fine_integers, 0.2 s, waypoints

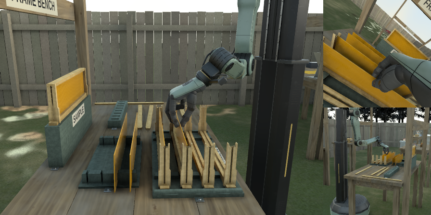R 502 260 135, 8 -3 -100, 96 -27 9, 2, tips 20 46 149, 31 67 150, 8 67 150, -14 49 72. Base. Camera 851 1151 440, -29 -92 -26, -95 30 0
50215,25959,13518,24389,18558,736,202,1951,4602,14878,3134,6695,15021,847,6734,15017,-1374,4865,7197,0,0,0

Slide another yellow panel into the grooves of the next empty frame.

50487,25850,16173,24390,18556,735,1306,1949,3896,14887,3133,7347,15020,847,7386,15016,-1373,4815,7387,1,0,1
